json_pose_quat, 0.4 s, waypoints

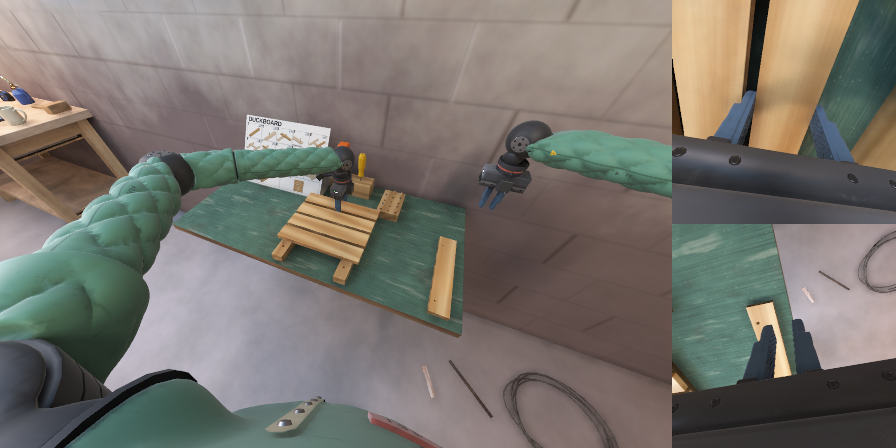R 754 -356 189, 0 0 -100, -21 -98 0, 19. L 829 120 46, 0 0 -100, 98 -21 0, 57. Base. Head 11 45. Camera 140 12 650, 69 13 -72, 18 -98 0
{"right": {"position": [0.754, -0.356, 0.189], "rotation": [0.002, 0.994, -0.107, 0.000], "gripper": 0.019}, "left": {"position": [0.829, 0.120, 0.046], "rotation": [0.001, 0.778, 0.629, 0.000], "gripper": 0.057}, "base": [0.000, 0.000, 0.000], "head": [0.184, 0.790]}

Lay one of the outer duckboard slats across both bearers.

{"right": {"position": [0.755, -0.356, 0.189]}, "left": {"position": [0.828, 0.121, 0.031], "rotation": [0.001, 0.777, 0.629, -0.001], "gripper": 0.047}, "head": [0.183, 0.790]}
